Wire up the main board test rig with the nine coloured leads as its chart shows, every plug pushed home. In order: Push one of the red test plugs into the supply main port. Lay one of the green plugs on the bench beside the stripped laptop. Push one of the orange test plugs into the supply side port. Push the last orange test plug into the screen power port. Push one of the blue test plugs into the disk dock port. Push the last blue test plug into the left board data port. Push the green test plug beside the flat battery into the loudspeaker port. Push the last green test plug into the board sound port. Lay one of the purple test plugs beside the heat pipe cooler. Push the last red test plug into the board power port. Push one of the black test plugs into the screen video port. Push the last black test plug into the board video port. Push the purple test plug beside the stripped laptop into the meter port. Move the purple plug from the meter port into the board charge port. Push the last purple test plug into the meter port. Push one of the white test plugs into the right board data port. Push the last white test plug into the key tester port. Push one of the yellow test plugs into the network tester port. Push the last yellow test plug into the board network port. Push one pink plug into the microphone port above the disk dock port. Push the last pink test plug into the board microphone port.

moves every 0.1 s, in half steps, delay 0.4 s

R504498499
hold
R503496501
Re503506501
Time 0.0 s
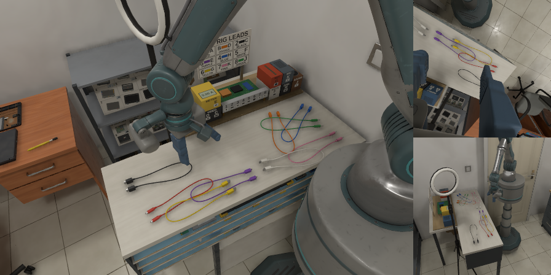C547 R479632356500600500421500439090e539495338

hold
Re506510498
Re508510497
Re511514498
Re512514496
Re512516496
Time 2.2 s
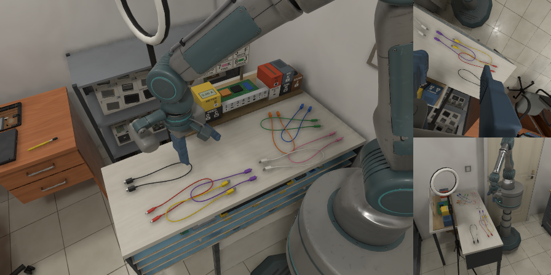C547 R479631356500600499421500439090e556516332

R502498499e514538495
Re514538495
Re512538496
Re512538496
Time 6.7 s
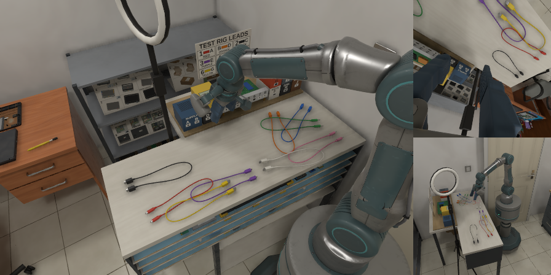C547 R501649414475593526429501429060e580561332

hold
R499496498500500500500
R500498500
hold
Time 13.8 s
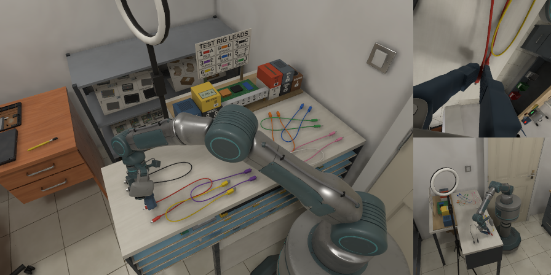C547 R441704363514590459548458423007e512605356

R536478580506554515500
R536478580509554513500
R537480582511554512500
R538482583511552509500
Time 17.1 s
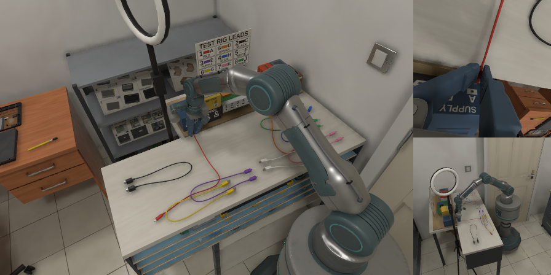C547 R472705451483598500412484456007e539600384

R498498508
R499498506504500502500
R498498504505502504500
R498496501504502502500
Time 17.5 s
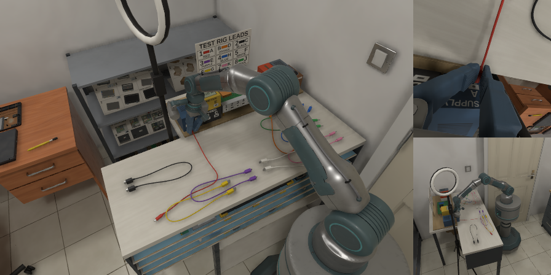C547 R471704454479598499412481456007e539602387

hold
hold
hold
R499496503504500502500
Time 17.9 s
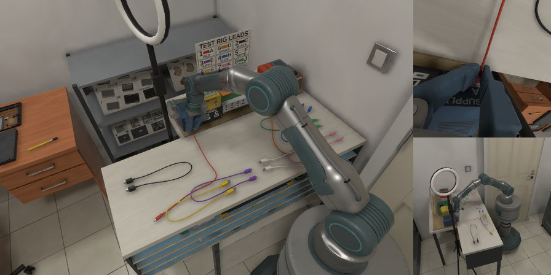C547 R470704456478598501412481456007e539602386

R498498504507500503500
hold
hold
R499496503
R498496504
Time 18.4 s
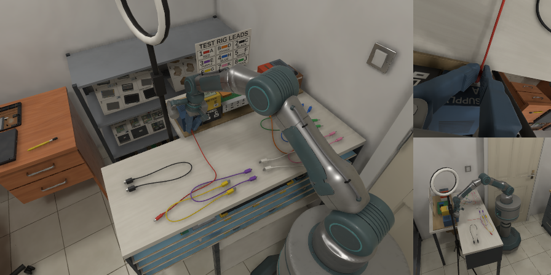C547 R470705456478597503412481456007e539601386

hold
hold
R499496503501500502509
hold
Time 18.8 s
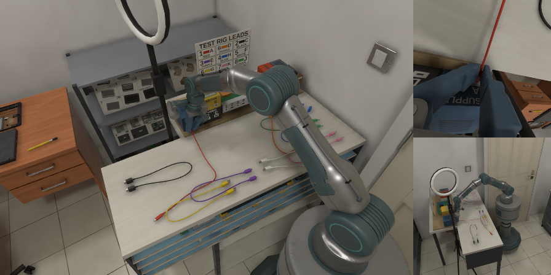C547 R470705456478597504412481456007e539601386

hold
hold
hold
R501500494508502504500
R500506490516504509500
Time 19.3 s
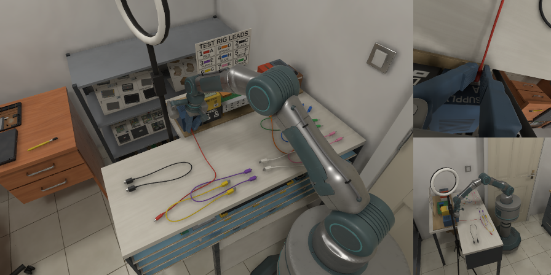C547 R470704457477597504412481456016e539601386

R503508486518504509500
R503506491517504508500
R502504496511502505500
hold
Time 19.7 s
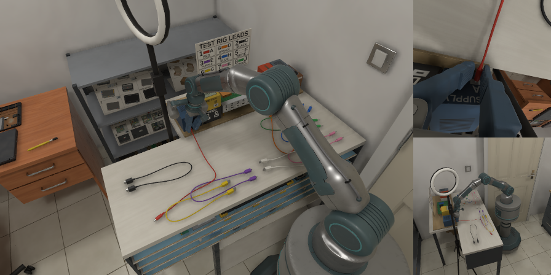C547 R469705456475597507412481456016e540598384

hold
hold
R502496499501500502484
hold
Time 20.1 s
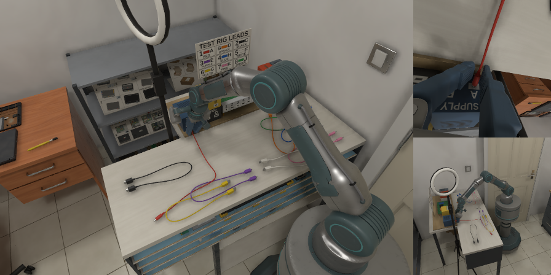C547 R470707455471594517412481456016e541595381

hold
hold
hold
R501498502502502499500
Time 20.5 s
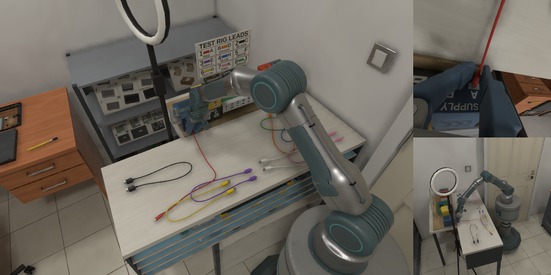C547 R470707455470594518412481456012e541595381

R499498506503504501500
R498498508
R497496509
R496496512
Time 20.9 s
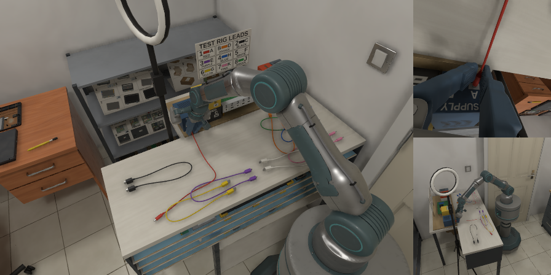C547 R470707455471594518412481456010e541595381

R495496513
R495498513
hold
hold
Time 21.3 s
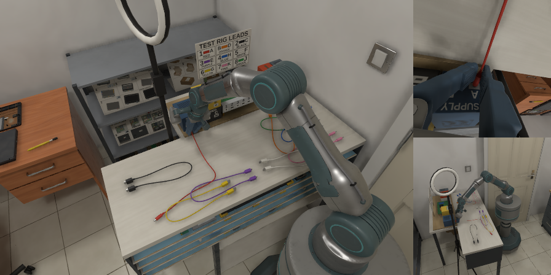C547 R469707456471594519411481458010e540596381

hold
hold
hold
R498496508
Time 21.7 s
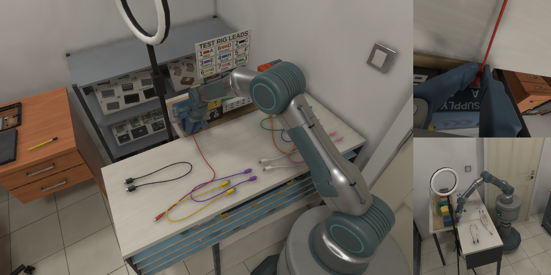C547 R469707457471594519411481458010e540596382

R497496509
hold
R495498511
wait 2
R496496508499500506500
R496496505497500509500
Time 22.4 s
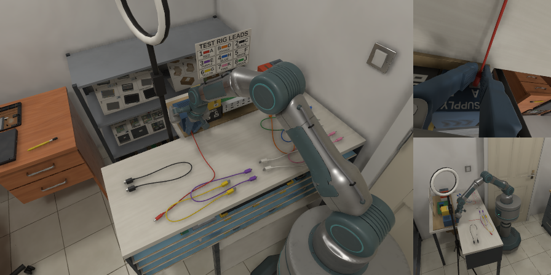C547 R469707457471594519411481458010e540597382

R499498506503498498500
R500498507510498486500
R497498507506500491500
R496496508499500506500
hold
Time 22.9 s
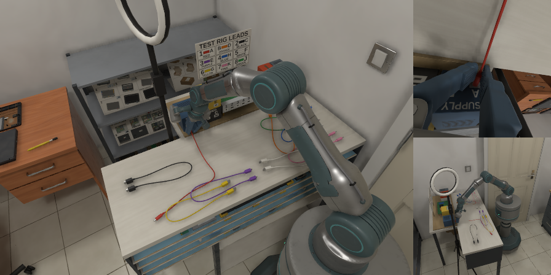C547 R469707457468593517412478458010e540596382

R498496508501500504500
hold
hold
R496496505498500511500
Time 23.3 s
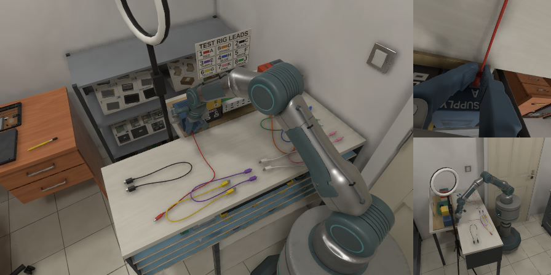C547 R469707457472594519411482458010e540597382

R495496503495500518500
R499498506501500502500
R500498507509500482500
R498498508508500487500
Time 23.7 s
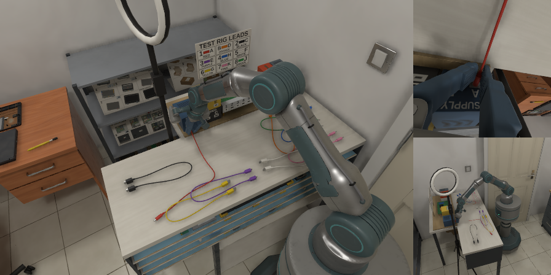C547 R469707457469593518412479458010e541596382

R496496508501500502500
hold
hold
R499498503
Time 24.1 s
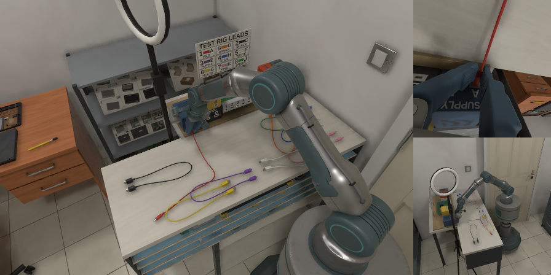C547 R469707457473594520411484458010e539597382

R502498499
R502496496
hold
hold
